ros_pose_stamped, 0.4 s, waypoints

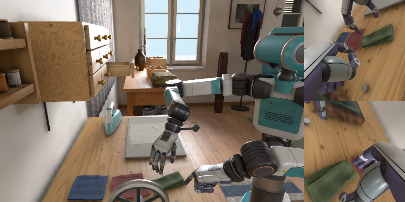R 589 -288 76, -2 -1 -100, 100 2 -2, 66, tips 15 7 122, 21 88 123, 4 88 123, -12 89 120, -28 89 104. L 650 -99 89, 9 -13 -99, -17 97 -14, 0, tips 33 -78 94, 29 -110 116, 5 -29 74, -8 -26 69, -19 -28 64. Camera 1149 123 570, -72 -62 -31, -65 76 0
right_pose: {position: {x: 0.5893, y: -0.2883, z: 0.0761}, orientation: {x: -0.701, y: -0.713, z: 0.011, w: 0.007}}
right_gripper: {position: 0.0665}
right_thumb: {thumb_x: 0.0154, thumb_y: 0.0068, thumb_z: 0.1222}
right_index: {index_x: 0.0207, index_y: 0.0885, index_z: 0.1229}
right_middle: {middle_x: 0.0037, middle_y: 0.0881, middle_z: 0.1231}
right_ring: {ring_x: -0.0122, ring_y: 0.0892, ring_z: 0.1197}
right_little: {little_x: -0.0280, little_y: 0.0894, little_z: 0.1042}
left_pose: {position: {x: 0.6501, y: -0.0988, z: 0.0891}, orientation: {x: -0.090, y: 0.993, z: -0.068, w: 0.040}}
left_gripper: {position: 0.0000}
left_thumb: {thumb_x: 0.0328, thumb_y: -0.0780, thumb_z: 0.0944}
left_index: {index_x: 0.0289, index_y: -0.1103, index_z: 0.1159}
left_middle: {middle_x: 0.0052, middle_y: -0.0292, middle_z: 0.0737}
left_ring: {ring_x: -0.0080, ring_y: -0.0260, ring_z: 0.0686}
left_little: {little_x: -0.0192, little_y: -0.0284, little_z: 0.0644}

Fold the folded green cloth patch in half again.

right_pose: {position: {x: 0.5816, y: -0.2667, z: 0.0857}, orientation: {x: -0.844, y: -0.536, z: -0.002, w: -0.002}}
right_thumb: {thumb_x: 0.0154, thumb_y: 0.0066, thumb_z: 0.1222}
right_index: {index_x: 0.0207, index_y: 0.0881, index_z: 0.1229}
right_middle: {middle_x: 0.0037, middle_y: 0.0883, middle_z: 0.1231}
right_ring: {ring_x: -0.0122, ring_y: 0.0894, ring_z: 0.1197}
right_little: {little_x: -0.0279, little_y: 0.0888, little_z: 0.1046}
left_pose: {position: {x: 0.6502, y: -0.0990, z: 0.0888}, orientation: {x: -0.090, y: 0.993, z: -0.068, w: 0.040}}
left_thumb: {thumb_x: 0.0331, thumb_y: -0.0777, thumb_z: 0.0947}
left_index: {index_x: 0.0289, index_y: -0.1097, index_z: 0.1157}
left_middle: {middle_x: 0.0052, middle_y: -0.0292, middle_z: 0.0736}
left_ring: {ring_x: -0.0085, ring_y: -0.0257, ring_z: 0.0691}
left_little: {little_x: -0.0185, little_y: -0.0289, little_z: 0.0647}
